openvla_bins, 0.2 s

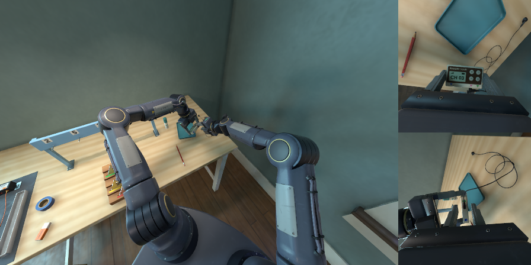R 11 -38 818, -57 -5 82, 60 66 46, 31. L -35 -30 849, 35 60 72, 56 -75 35, 85. Camera 717, 0 -68 -73

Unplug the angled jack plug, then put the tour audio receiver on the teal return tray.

124 128 134 127 128 128 71 128 128 128 128 128 128 173
